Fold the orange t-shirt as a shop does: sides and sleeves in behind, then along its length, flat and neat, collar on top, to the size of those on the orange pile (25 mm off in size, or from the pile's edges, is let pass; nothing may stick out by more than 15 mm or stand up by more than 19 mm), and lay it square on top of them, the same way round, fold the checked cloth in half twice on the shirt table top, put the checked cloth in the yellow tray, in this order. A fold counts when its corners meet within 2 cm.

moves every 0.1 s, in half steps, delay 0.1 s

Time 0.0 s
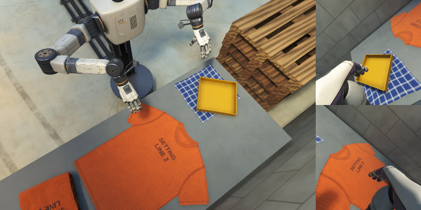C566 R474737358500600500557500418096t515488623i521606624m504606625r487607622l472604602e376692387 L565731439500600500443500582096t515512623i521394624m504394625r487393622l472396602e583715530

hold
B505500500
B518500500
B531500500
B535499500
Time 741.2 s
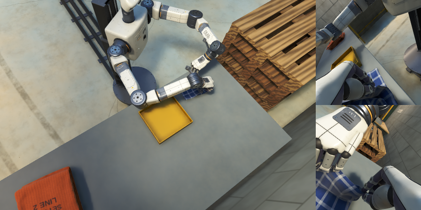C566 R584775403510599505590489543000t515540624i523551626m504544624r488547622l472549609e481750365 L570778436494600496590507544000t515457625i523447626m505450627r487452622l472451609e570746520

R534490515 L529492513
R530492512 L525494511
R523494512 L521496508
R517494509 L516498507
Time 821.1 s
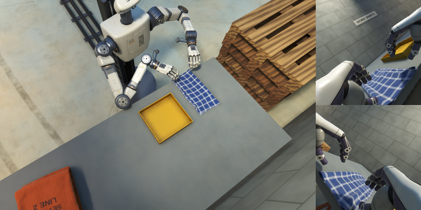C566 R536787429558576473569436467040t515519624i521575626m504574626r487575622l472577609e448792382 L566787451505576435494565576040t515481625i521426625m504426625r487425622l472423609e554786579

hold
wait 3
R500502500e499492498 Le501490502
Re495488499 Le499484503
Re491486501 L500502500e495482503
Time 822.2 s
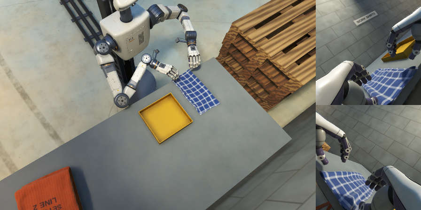C566 R536787430558577473569436467040t515519624i521575626m504574626r487575622l472577609e447788383 L566787451505576435494565576040t515481625i521426625m504426625r487425622l472423609e552782580

Re482474506 Le490466503
Re482474506 Le492464502
Re482474506 Le494462501
Re482472506 Le497460502
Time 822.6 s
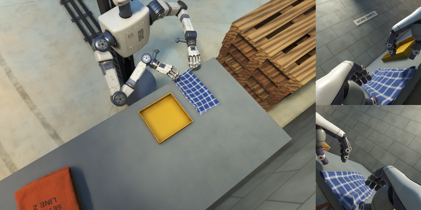C566 R535787430558577473569436468040t515519624i521575626m504574626r487575622l472577609e443783383 L566787451505576435494565576040t515481625i521426625m504426625r487425622l472423609e550775580

Re483472507 Le498458501
Re485472506 Le500458500
Re485472506 Le502458499
Re488470507 L500500500e503456498
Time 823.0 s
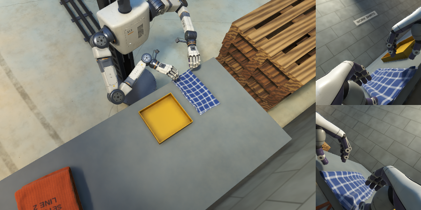C566 R535787430558577473569436467040t515519624i521575626m504574626r487575622l472577609e440778385 L566787451505576435494565576040t515481625i521426625m504426625r487425622l472423609e550766581

Re488468507 Le508452498
R500500500e490472506 Le510456497
Re493480504 Le508466498
L500498500
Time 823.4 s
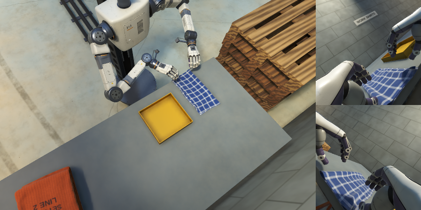C566 R536787430558576473569436468040t515519624i521575626m504574626r487575622l472577609e437771386 L566787451505576435494565576040t515481625i521426625m504426625r487425622l472423609e551757580

R500498500e498492501 Le504486500
hold
hold
hold
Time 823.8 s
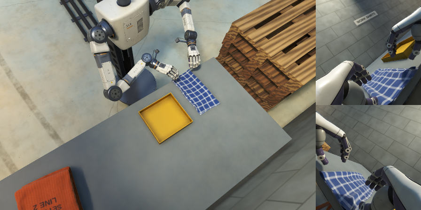C566 R536787429558576473569436468040t515519624i521575626m504574626r487575622l472577609e437769386 L566787451505576435494565576040t515481625i521426625m504426625r487425622l472423609e552754580

hold
R500500500t500497500i500502500m500503500r500503500l500503500 L500500500t500503500i500497500m500497500r500497500l500497500
R500504500 L501504502
R498508501 L501508502502500499500
R498510501 L501510502
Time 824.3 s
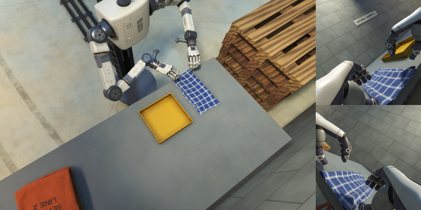C566 R535787430558577473569436467044t515517624i521576626m504577626r487577622l473579609e436770386 L566787451505576436494565576044t515483625i521424625m504423625r487422622l472421609e553753580

R498510501501500502500 L499512503
R500512500 L501512502501500502500
R500512500 L501512502
R498512501 L498512501503500501500
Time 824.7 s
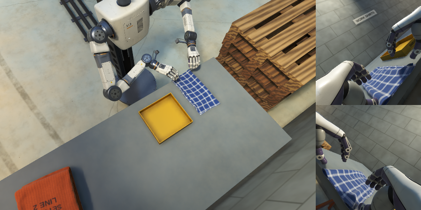C566 R535790430558577473570436467045t515516624i521577626m504577626r487578622l473580609e436770387 L566790451505577436494564577045t515483625i521423625m504423625r487422622l473420609e553752580

R498510501501502502500 L499510503
R498512501 L499512503
R499512503 L501512502
R498512501 L501512502
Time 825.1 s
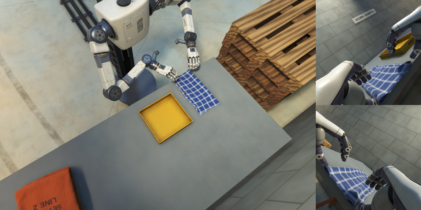C566 R535792430557578473570437466045t515516624i521577626m504577626r487578622l473580609e435771388 L566792452505578437494563577045t515483625i521423625m504423625r487422622l473420609e554752580

R498512501 L501510502502500499500
R498512501499500503500 L499512503
R498512501 L498512501
R500510500 L501512502501500502500
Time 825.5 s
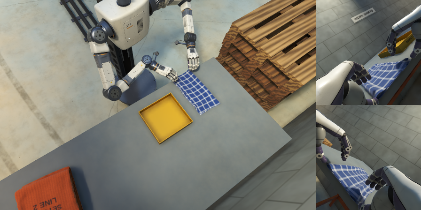C566 R535795430556578473571438467045t515516624i521577626m504577626r487578622l473580609e435772388 L566795452506578438494563578045t515483625i521423625m504423625r487422622l473420609e555751579

R500512500 L501512502
R499512503e502498499 L501512502
R499512503501500502500 L498512501502502499500
R498510501 L501512502
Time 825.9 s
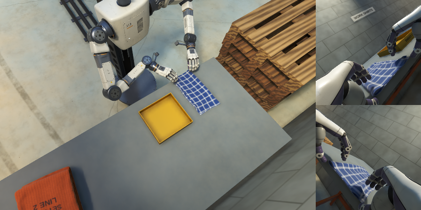C566 R534797431556578473571438467045t515516624i521577626m504577626r487578622l473580609e434773389 L566797452505578438493562578045t515483625i521423625m504423625r487422622l473420609e557749579

R500512500 L501512502502500499500
R500512500 L501512502
R500512500 L498512501
R498512501 L500512500
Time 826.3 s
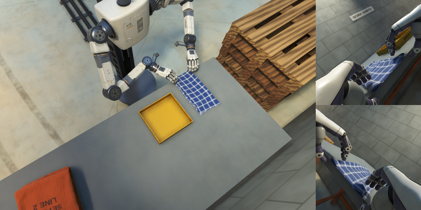C566 R534799431555579473571438466045t515516624i521577626m504577626r487578622l473580609e434773389 L566800453505579439494561579045t515483625i521423625m504423625r487422622l473420609e559748578

R500514500 L500512500
R500512500 L500512500
R499510503 L499512503
R498510504 L498510504e511488496
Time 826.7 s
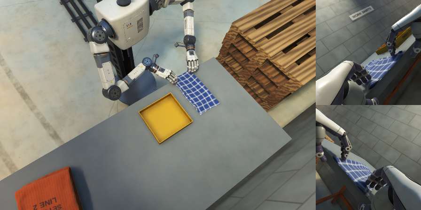C566 R534802431555579473571439466045t515516624i521577626m504577626r487578622l473580609e434774390 L566802453505579439494561579045t515483625i521423625m504423625r487422622l473420609e559748577

R496510505 L496510505e508490498
R496508505 L497508506e503494501
R496504505 Le499500503
R499502503
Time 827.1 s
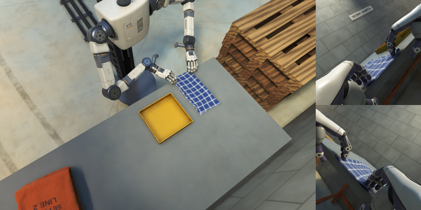C566 R534804431555579473571438466045t515516624i521577626m504577626r487578622l473580609e433775390 L566804454505579439494561579045t515483625i521423625m504423625r487422622l473420609e561747576

hold
L500500500
R500500500
hold
R501502502 L499502498
R502502503502500499500 L497504499
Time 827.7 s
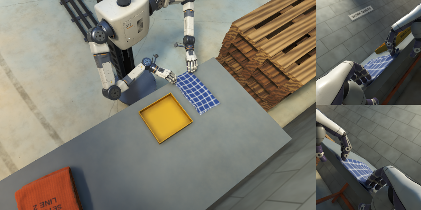C566 R533804432555579473571438466045t515516624i521577626m504577626r487578622l473580609e433775391 L565804454505579439494561579045t515483625i521423625m504423625r487422622l473420609e561747577

R502504503 L496504498
L496504498
R503502501
hold
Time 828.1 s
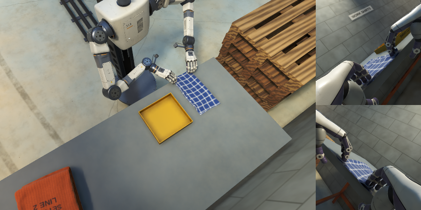C566 R534804432556579473571438466045t515516624i521577626m504577626r487578622l473580609e433776391 L565805453505579439494561579046t515483625i521423625m504423625r487422622l473420609e560748576

hold
L500502500501500502500
Ri500501499m500500499
hold
L500502500500500500500
hold
Ri500499501 Lm500500501
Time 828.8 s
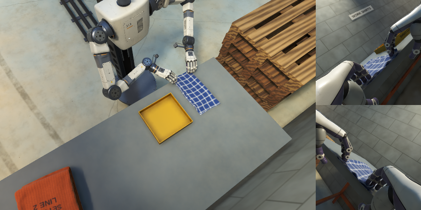C566 R534805432556579473571438466046t515516624i521578625m504578625r487578622l473580609e434776391 L565805454505579439494561579046t515483625i521422625m504422625r487422622l473420609e560748576

hold
R500502500m500500501 L502502499
L502502499500500500500m500501500
R498504501 L501502502i499501501
R497502502 L500502504
R496502505 L497502506
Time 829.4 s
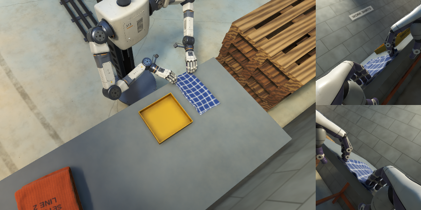C566 R534805432556579473571438466046t515516624i521578626m504578626r487578622l473580609e433776391 L565805454505579438494562578047t515484625i521422625m504422626r487422622l473420609e560748576

R495502508i500499499m500499499 L495502508i500502500
R493502509m500498499 L496502509i500503499m500502499
R493502509 L496502509
R494502506e502496499 L496502509i500503499
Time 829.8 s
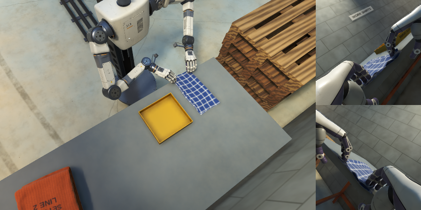C566 R533805434556579473571438466046t515516624i521578625m504578625r487578622l473580609e433776392 L564805455505579438494562578047t515484625i520422626m504422626r487422622l473420609e560746577

R494502506 L495502508
R496502505 L497502506i501503500
R498502504m500498500 L498502504
Rm500497500
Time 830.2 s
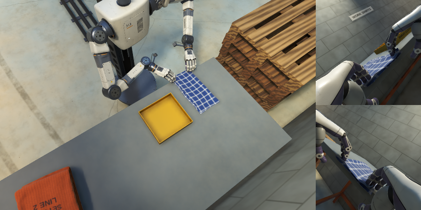C566 R532805435556579473571438466047t515516624i521578625m504578625r487578622l473580609e433776392 L563805457505579438494562578046t515484625i521423625m504423625r487422622l473420609e560745578

Ri500498500
R500500500501498502500
Ri500498501
Li500501499
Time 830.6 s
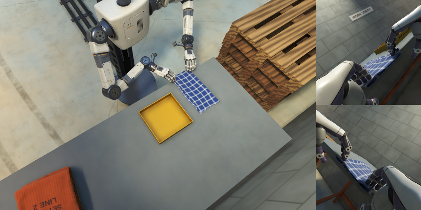C566 R531805435556579474571439466046t515516624i521577625m504578625r487578622l473580609e433776392 L563805457505579438494562578046t515484625i521423626m504423625r487422622l473420609e560744578

Rm501497500 Lm500501500
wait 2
Li500501500
R505500497499500498500t500505500i500493500m500494500r500495500l500495500 L502500496497500499500t500495500i500509501m500505501r500505500l500504500
R513496495496500493500 L504496491492500498500m500505500
R518496492493500488500t500505500i500493500r500495500l500495500 L505494485487500498500t500495500i500504500m500505500r500505500l500504500
